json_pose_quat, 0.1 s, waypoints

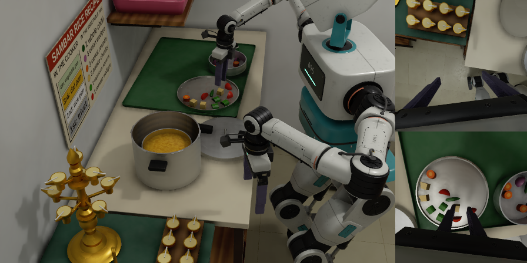R 339 -475 64, 8 -4 -100, -61 -79 -2, 35. L 390 275 158, 0 0 -100, 0 -100 0, 128. Base. Camera 684 1256 1190, -11 -78 -62, -99 16 -3
{"right": {"position": [0.339, -0.475, 0.064], "rotation": [0.006, 0.946, -0.321, 0.047], "gripper": 0.035}, "left": {"position": [0.390, 0.275, 0.158], "rotation": [0.000, 1.000, 0.000, 0.000], "gripper": 0.128}, "base": [0.000, 0.000, 0.000]}

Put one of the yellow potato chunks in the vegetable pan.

{"right": {"position": [0.343, -0.456, 0.054], "rotation": [0.001, 0.937, -0.350, 0.003]}}
